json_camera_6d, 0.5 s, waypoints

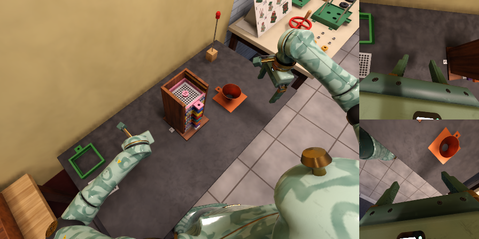R 341 -124 737, 1 48 88, -17 -87 47, 110. L -173 84 793, -20 -3 98, 87 -47 16, 54. Base. Camera 895, -1 -47 -88
{"right": {"position": [0.341, -0.124, 0.737], "rotation": [-0.986, 0.149, -0.075, -0.167, -0.866, 0.471], "gripper": 0.110}, "left": {"position": [-0.173, 0.084, 0.793], "rotation": [-0.454, -0.883, -0.121, 0.868, -0.469, 0.161], "gripper": 0.054}, "base": [0.000, 0.000, 0.000]}

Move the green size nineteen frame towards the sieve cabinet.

{"right": {"position": [0.341, -0.124, 0.737], "rotation": [-0.986, 0.149, -0.073, -0.166, -0.866, 0.471], "gripper": 0.110}, "left": {"position": [-0.367, 0.122, 0.841], "rotation": [-0.554, -0.824, -0.118, 0.789, -0.565, 0.242], "gripper": 0.054}, "base": [0.000, 0.000, 0.000]}
